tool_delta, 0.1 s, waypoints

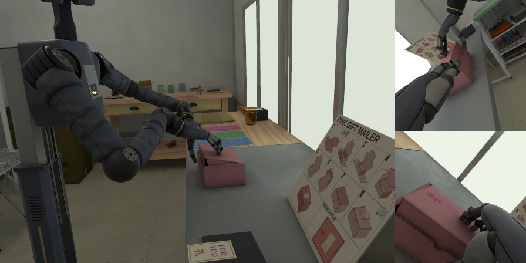R 14 346 1097, 27 96 5, 95 -27 17, 80, tips 15 3 124, 21 98 125, 4 97 125, -12 90 122, -28 92 108. L -46 377 1358, 10 94 -32, -29 34 89, 30, tips 56 -104 75, 27 -143 96, 4 -154 102, -18 -145 98, -40 -123 85. Base. Camera 442, -1 22 97, 100 6 0

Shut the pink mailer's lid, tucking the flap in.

R500494513510500500483t501510500i500491501m500493501r500500500l500499500 L499500501502500499501t500500500i500500500m500500500r500500500 B499500500
